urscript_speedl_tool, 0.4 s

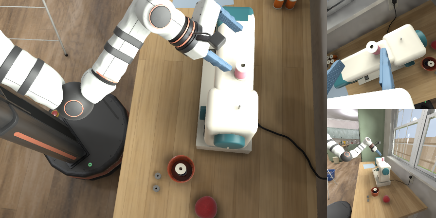R 69 635 319, 68 71 -21, -30 0 -95, 96. Camera 1000, -11 94 32, 99 12 0

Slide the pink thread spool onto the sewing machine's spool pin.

speedl(in_tool([0.010, 0.008, -0.084, 0.00, 0.00, 0.00]), a=5)
rq_move(0)
